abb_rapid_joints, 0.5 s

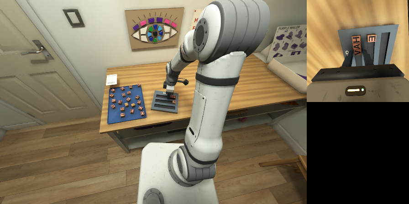R joints -8 20 122 0 38 106, 486 60 42, 0 0 -100, -99 13 0, 32. Torso joints 397. Camera -2 153 620, 59 2 -80, 3 -100 0
MoveAbsJ [-8.1,19.6,121.9,-0.3,38.4,106.1], vmax, fine, tool0;
g_MoveTo 31.9;
Set_torso [397.3];

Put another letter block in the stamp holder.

MoveAbsJ [-16.4,13.7,123.0,-0.4,43.1,112.8], vmax, fine, tool0;
